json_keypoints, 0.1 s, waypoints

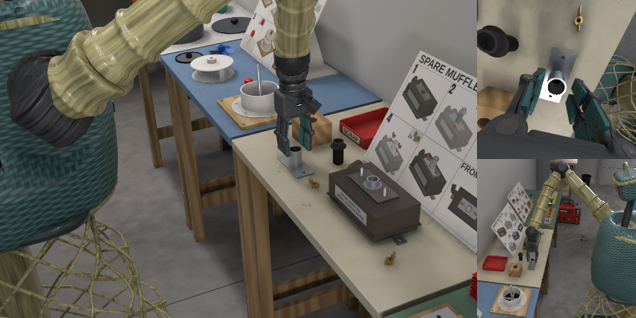R 612 -110 66, 0 0 -100, -100 -1 0, 46. Base. Camera 44 -1319 812, 28 82 -50, 93 -37 -7
{"arm": {"points": [611.7, -110.0, 185.6, 645.1, -109.6, 65.6, 578.7, -110.4, 65.6]}, "base": [0.0, 0.0, 0.000]}

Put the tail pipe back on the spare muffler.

{"arm": {"points": [611.1, -110.1, 164.6, 643.3, -109.7, 44.8, 580.4, -109.9, 44.4]}, "base": [-0.7, 0.0, -0.001]}
